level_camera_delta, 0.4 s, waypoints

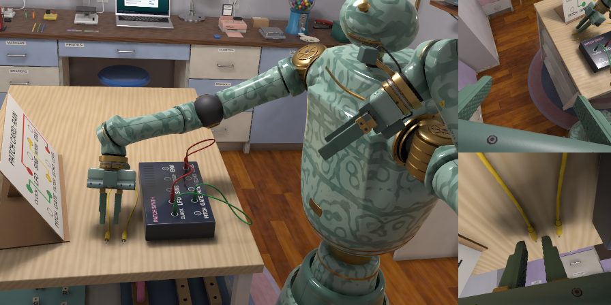R -213 763 1017, 4 82 -57, 100 0 7, 21. L 207 377 755, -68 73 1, 29 26 92, 110. Base. Camera 1604, 5 48 88, 99 -10 0

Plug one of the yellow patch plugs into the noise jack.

R500524489499498500500 L500500500500500500500 B500500500
